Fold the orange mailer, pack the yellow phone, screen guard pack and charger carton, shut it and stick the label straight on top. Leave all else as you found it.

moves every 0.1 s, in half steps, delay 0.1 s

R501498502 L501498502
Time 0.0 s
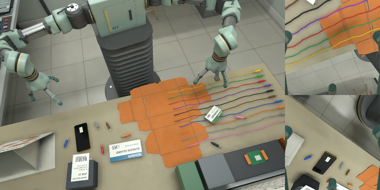C561 R375691366500600500594500534142t500418647i571541647m429541647e326652413 L572700387500600500406500466142t500582647i571459647m429459647e590645456

R501492502 L501492502
R501480502e503484495 L501480502e499484496
R501462502e503464495 L501462502e499466496
R501442502e503444495 L501442502e499446496
R501426504e503434495 L499428504e499432496
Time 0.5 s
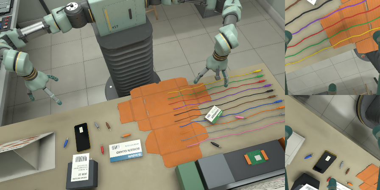C561 R375688366500600500594500534142t500418647i571541647m429541647e326651413 L573697387500600500406500466142t500582647i571459647m429459647e590644456

R499420504e505430495 L499422504e497428497
R501424504e505434495 L501426504e497432497
R501436502e505442495 L501436502e496440495
R501446502e505452495 L501446502e498450494
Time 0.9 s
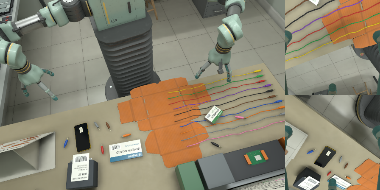C561 R375676366500600500594500534142t500418647i571541647m429541647e327638412 L573685387500600500406500466142t500582647i571459647m429459647e590631456

R501450502e503452495 L501450502e498452494
R501456502e501448498 L501456502e499454496
hold
hold
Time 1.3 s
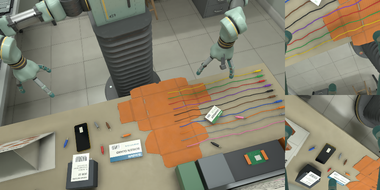C561 R375670366500600500594500534142t500418647i571541647m429541647e326631413 L573678387500600500406500466142t500582647i571459647m429459647e590624456

hold
hold
R501494502
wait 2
B500501500
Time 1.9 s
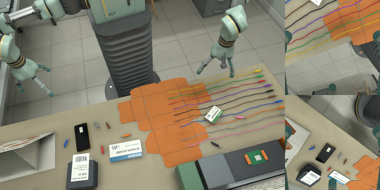C561 R375669366500600500594500534142t500418647i571541647m429541647e326630413 L573678387500600500406500466142t500582647i571459647m429459647e590623456

B500509502
B501524505
L505498505 B501540509
B502551512
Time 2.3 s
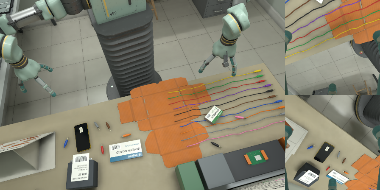C561 R379670366501600501594499534142t500418647i571541647m429541647e330630413 L577677389501600500406501466142t500582647i571459647m429459647e593623458

B502555513
B502551511
B501540508
B500522505
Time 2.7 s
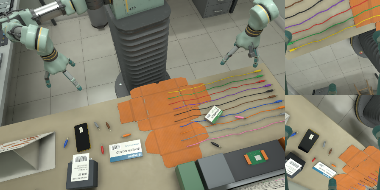C561 R408668371499600500593501538142t500418647i571541647m429541647e353630415 L604679401499600500407499462142t500582647i571459647m429459647e614623469

hold
hold
hold
hold
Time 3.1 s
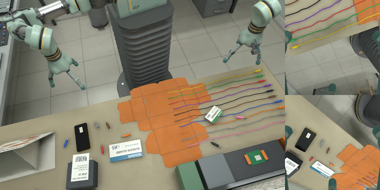C561 R407670371501600501593499538142t500418647i571541647m429541647e358630417 L603677402501600500407501462142t500582647i571459647m429459647e619623471

L515504508
hold
hold
hold
